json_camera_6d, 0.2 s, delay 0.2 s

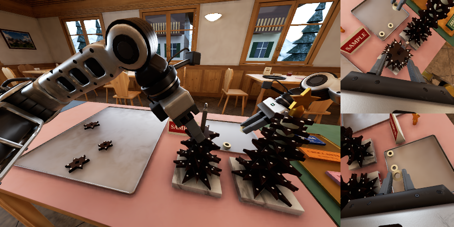R 278 52 418, -61 60 52, 31 -42 85, 26. L 54 37 281, 52 67 53, 30 43 -85, 58. Base. Camera 1131, 0 -89 -45
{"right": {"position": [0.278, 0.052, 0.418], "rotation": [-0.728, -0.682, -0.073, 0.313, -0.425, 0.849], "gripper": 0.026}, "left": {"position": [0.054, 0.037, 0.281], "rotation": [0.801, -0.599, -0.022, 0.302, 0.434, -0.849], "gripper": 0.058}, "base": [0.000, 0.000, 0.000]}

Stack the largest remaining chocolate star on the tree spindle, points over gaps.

{"right": {"position": [0.251, -0.007, 0.399], "rotation": [-0.700, -0.714, -0.013, 0.407, -0.413, 0.814], "gripper": 0.000}, "left": {"position": [-0.024, 0.012, 0.294], "rotation": [0.737, -0.667, 0.110, 0.479, 0.400, -0.782], "gripper": 0.053}, "base": [0.000, 0.000, 0.000]}
